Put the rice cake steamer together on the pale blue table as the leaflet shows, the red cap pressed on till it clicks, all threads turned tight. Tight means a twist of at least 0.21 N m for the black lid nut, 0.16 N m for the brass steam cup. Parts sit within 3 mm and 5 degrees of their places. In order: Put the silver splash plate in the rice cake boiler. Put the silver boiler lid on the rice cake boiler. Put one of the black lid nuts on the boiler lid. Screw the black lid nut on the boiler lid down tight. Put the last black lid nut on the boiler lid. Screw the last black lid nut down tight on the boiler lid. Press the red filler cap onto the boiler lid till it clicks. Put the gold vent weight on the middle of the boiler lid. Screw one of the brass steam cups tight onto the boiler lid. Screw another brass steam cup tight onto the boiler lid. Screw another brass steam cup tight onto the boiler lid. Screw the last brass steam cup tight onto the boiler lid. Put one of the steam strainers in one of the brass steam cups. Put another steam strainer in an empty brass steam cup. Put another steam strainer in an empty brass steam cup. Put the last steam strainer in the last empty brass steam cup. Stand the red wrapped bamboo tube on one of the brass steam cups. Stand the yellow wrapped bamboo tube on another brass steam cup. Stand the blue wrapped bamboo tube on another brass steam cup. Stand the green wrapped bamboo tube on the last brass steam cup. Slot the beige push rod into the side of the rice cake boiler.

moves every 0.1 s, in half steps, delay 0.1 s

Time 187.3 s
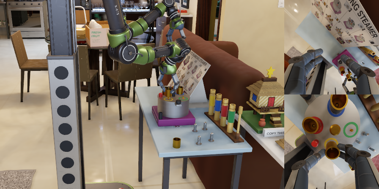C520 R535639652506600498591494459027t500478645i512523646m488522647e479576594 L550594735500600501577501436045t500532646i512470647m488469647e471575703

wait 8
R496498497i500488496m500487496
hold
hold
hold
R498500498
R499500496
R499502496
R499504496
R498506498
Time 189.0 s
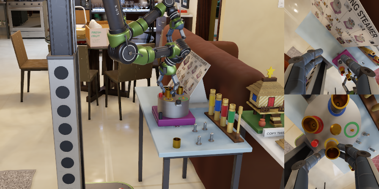C520 R535640652506600498591494459027t500478645i512522646m488522647e479576593 L550594735500600501577501436045t500532646i512470647m488469647e471575703

R498506498
R498506498
R498508498
R498510498
R498508498
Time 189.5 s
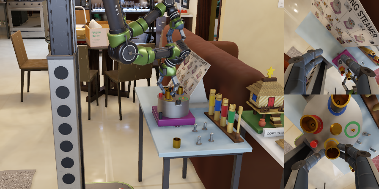C520 R535642652506600498591494459027t500478645i512522646m488522647e479576594 L550594735500600501577501436045t500532646i512470647m488469647e471575703

hold
R496502497
R498498498
hold
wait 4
R498500500500546498500
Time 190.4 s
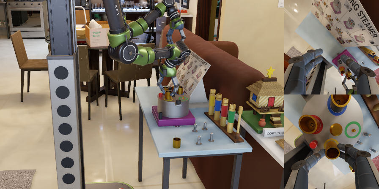C520 R535642652506600498591494459027t500478645i512522646m488522647e479576594 L550594735500600501577501436045t500532646i512470647m488469647e471575703

R498500500498592498500
R500498500500630500500
R500498500500634500500
R500496500502600500500
R498494500
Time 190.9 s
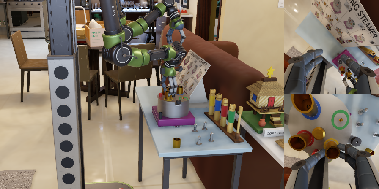C520 R535642652503600493539492408027t500478645i512522646m488522647e472577588 L549594735500600501577501436045t500532646i512470647m488469647e471575703

hold
hold
hold
hold
R496498497
hold
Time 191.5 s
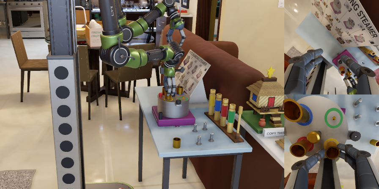C520 R535642652502600494531493405027t500478645i512522646m488522647e470578587 L550594735500600501577501436045t500532646i512470647m488469647e471575703

Rt500513496
hold
Rt500511497i500490497m500489496
R498496498t500505499i500496499m500495499
R498494500500502500500t500499500i500501500m500501500
Rt500498500i500502500m500502500
R498496498500500500500t500497500i500503500m500503500
R501496492502480500500t500497500i500504500m500504500
R506498485506460503500t500494500i500506500m500507500
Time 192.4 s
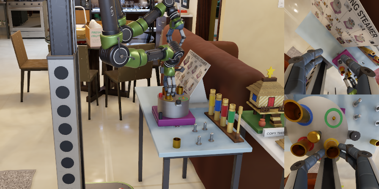C520 R535642652502600494531493405033t500475645i512525646m488525647e470578587 L550594735500600501577501436045t500532646i512470647m488469647e471575703

R525500483506458503500
R547500485t500496500
R556500474t500498500
R553498457
R527500439t500505500
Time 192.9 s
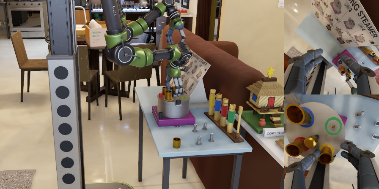C520 R543642649502600497549497413053t500461646i512531647m488531647e477577590 L550595735500600501577501436045t500532646i512470647m488469647e471575703

R494502428t500508500
R456502439t500509499
R425504461t500507499
R421502500
R438502535t500496501
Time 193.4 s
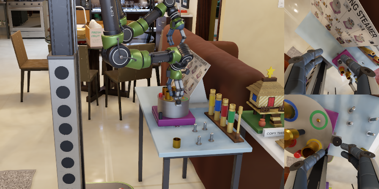C520 R538642639502600497549497413038t500475644i512531647m488531647e469578584 L550594734500600501576501436045t500532646i512470647m488469647e470575703

R473502559498498500500t500493501
R507502564t500492502
R539500550t500493501
R562498531t500495501
R565500496
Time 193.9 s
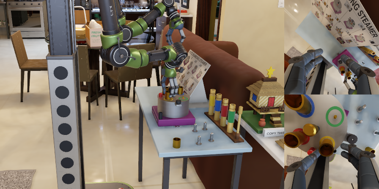C520 R537642649502600496550496414050t500464646i512531647m488531647e472577587 L549594735500600501577501436045t500532646i512470647m488469647e471575703

R554500464t500504500
R525500441t500505499
R492500428t500508499
R454500441t500509499
R425502461t500506499
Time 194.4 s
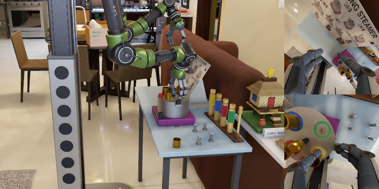C520 R544642641502600497548496413042t500471645i512531647m488531647e474577587 L550595735500600501577501436045t500532646i512470647m488469647e470575703

R423502501
R438502535t500495501
R473502559t500493501
R507502564t500492502
R539500550t500492501
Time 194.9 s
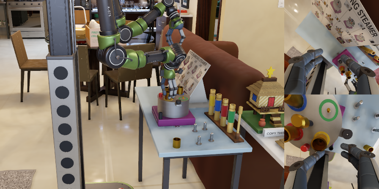C520 R533642644502600496550496413041t500473644i512531647m488531647e468578585 L549594734500600501577501436045t500532646i512470647m488469647e470575703

R562500531t500495501
R565500498
R556500466t500503500
R525498441t500505500
R490500428t500507499
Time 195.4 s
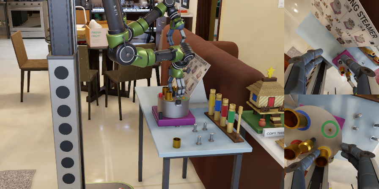C520 R546642646502600497549496413052t500461646i512531647m488531647e478576590 L550595735500600501577501436045t500532646i512470647m488469647e471575703

R454500441t500508499
R425504463t500506499
R423502501
R438502535t500495501
R471502560t500493502
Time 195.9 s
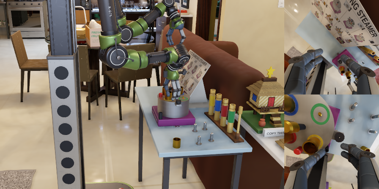C520 R536642640502600497549496413039t500475644i512531647m488531647e469578584 L549594734500600501577501436045t500532646i512470647m488469647e470575703

R502502571t500492502
R516500557t500492501
R519500535t500495500
hold
Rt500501500
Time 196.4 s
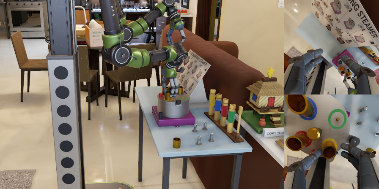C520 R536643651502600496550496413048t500465646i512531647m488531647e473577588 L550595735500600501577501436045t500532646i512470647m488469647e471575703

Rt500502500
hold
Rt500502500
R500498498
R521500497
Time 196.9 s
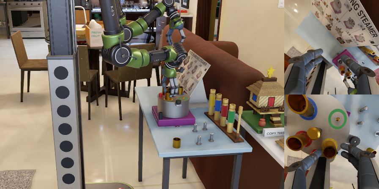C520 R536643651502600496550496413046t500468646i512531647m488531647e473577588 L549594735500600501577501436045t500532646i512470647m488469647e471575703

R543500494
R556500478
R553498457
R527500439t500505499
R494500428t500508499
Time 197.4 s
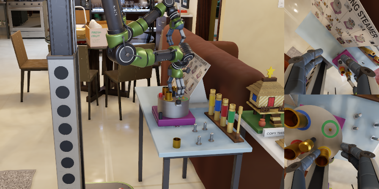C520 R545642648502600497549496413052t500462646i512531647m488531647e478576590 L550595735500600501577501436045t500532646i512470647m488469647e471575703

R456502439t500509499
R427502461t500505499
R427502489
R444502512t500495501
R468502526t500495501
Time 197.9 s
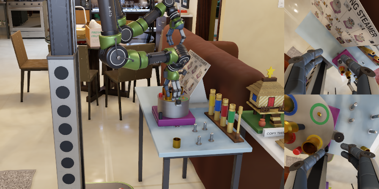C520 R535643640502600497549496413042t500472645i512531647m488531647e468578584 L549594734500600501577501436045t500532646i512470647m488469647e470575703

R483502530t500496501
R493502531
R498500530t500497500
R506496529
R512496528
